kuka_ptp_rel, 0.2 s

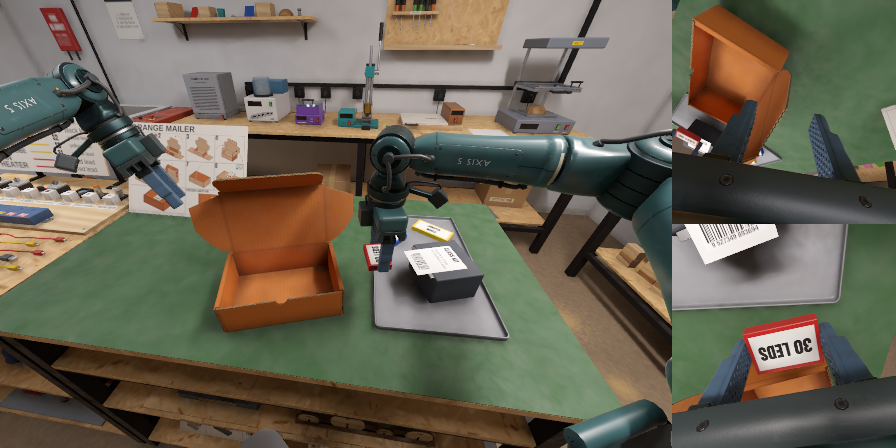R joints 103 45 -99 103 -81 88 -24, 458 -197 135, 0 0 -100, -99 16 0, 63. L joints 106 17 -112 29 -43 95 -64, 621 182 225, -8 -41 -91, 97 20 -17, 50. Torso joints 406. Base. Camera 114 -22 470, 79 -20 -58, -24 -97 0

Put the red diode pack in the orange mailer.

R: PTP_REL {A1 -0.58, A2 -9.79, A3 0.45, A4 -5.24, A5 0.96, A6 -0.75, A7 3.07}
R: GRIP(51.4)
L: PTP_REL {A1 0.20, A2 0.00, A3 0.00, A4 0.21, A5 0.00, A6 0.01, A7 0.21}
SET_torso({t1 -1.0})
